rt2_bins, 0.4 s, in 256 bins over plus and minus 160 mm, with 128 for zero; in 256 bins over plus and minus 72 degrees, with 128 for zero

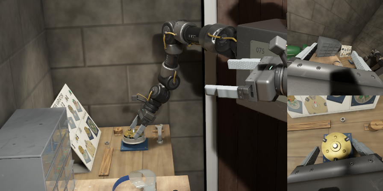R 219 -769 71, 56 -21 -80, -35 -94 0, 106. L 505 215 596, 44 -89 -7, -87 -45 22, 110. Base. Camera 1101 949 865, -46 -83 -31, -87 50 -6

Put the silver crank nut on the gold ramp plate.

0 131 125 147 129 130 128 98 128 128 128 128 128 128 0 128 128 128
